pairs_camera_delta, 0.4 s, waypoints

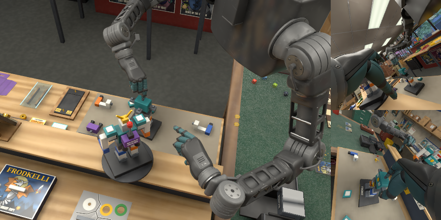R -103 -73 1112, -2 73 69, 58 57 -58, 33, tips 15 15 124, 14 81 125, 7 44 74, -10 40 66. L 51 109 891, -44 -8 89, 31 92 23, 72, tips 15 12 123, 15 -106 124, 6 -43 75, -10 -40 67. Base. Camera 979, 6 -66 -75

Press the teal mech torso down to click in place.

R: position x=+2 y=-5 z=-11 rotation rx=+3.4 ry=-0.8 rz=+0.9 grip=-3 thumb thumb_x=+0 thumb_y=+0 thumb_z=+0 index index_x=+3 index_y=-6 index_z=+2 middle middle_x=+0 middle_y=-1 middle_z=-1 ring ring_x=+0 ring_y=+0 ring_z=+0 | L: position x=+2 y=+0 z=+0 rotation rx=+0.0 ry=+0.1 rz=-0.1 thumb thumb_x=+0 thumb_y=+0 thumb_z=+0 index index_x=+0 index_y=+0 index_z=+0 middle middle_x=+0 middle_y=+0 middle_z=-1 ring ring_x=+0 ring_y=+0 ring_z=+0 | base forward=+0 left=+0 turn_left=+0.0
